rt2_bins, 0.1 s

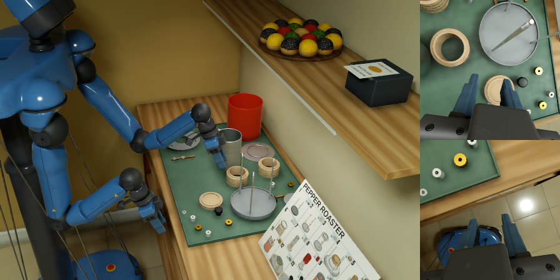R 399 -238 84, 38 0 -92, 7 -100 4, 38. L 627 15 169, 37 -13 -92, -14 -99 9, 38. Base. Camera 528 -1327 1156, 3 84 -55, 100 -3 1

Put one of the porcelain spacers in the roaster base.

0 128 128 121 128 128 128 153 128 128 120 128 128 128 153 128 128 128
